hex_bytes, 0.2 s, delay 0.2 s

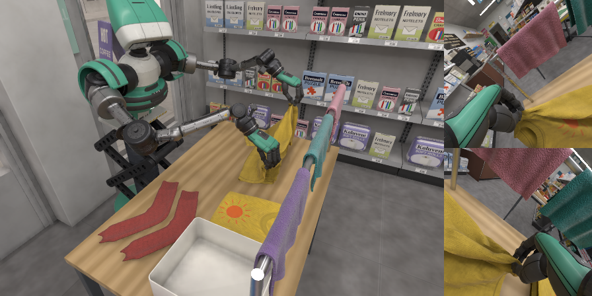R 158 566 768, 7 100 -3, 88 -8 -46, 3, tips 15 39 123, 21 56 125, 5 57 125, -12 53 122, -28 55 109. L 295 460 1050, 18 98 -9, -87 20 45, 0, tips 13 -48 120, 20 -56 125, 4 -55 124, -13 -51 122, -28 -52 109. Base. Camera 666, -1 55 84, 100 2 0

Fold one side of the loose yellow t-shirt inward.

7B580A6DF7A3812809FFF800800800800800800800800800800800800800800800800800800800800800FFF800800800800800800800800800800800800800800800800800800
